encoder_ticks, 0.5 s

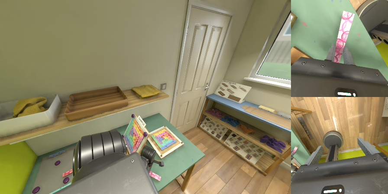R joints 120 41 -107 120 -82 21 167, 456 -279 455, 0 0 -100, 0 -100 0, 110. L joints -12 -8 30 117 -1 -103 -84, 282 381 68, 1 0 -100, -82 -57 -1, 25. Torso joints 925. Base. Head 61 28. Camera 91 80 849, 43 77 -47, 87 -49 0
3411,2516,835,3408,1114,2286,3943,110,1909,1961,2388,3385,2031,878,1089,25,925,0,0,2048,2741,2366

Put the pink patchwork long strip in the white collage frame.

3412,2517,836,3413,1114,2286,3947,110,1908,1959,2390,3387,2032,878,1086,18,925,147,0,2047,2740,2367
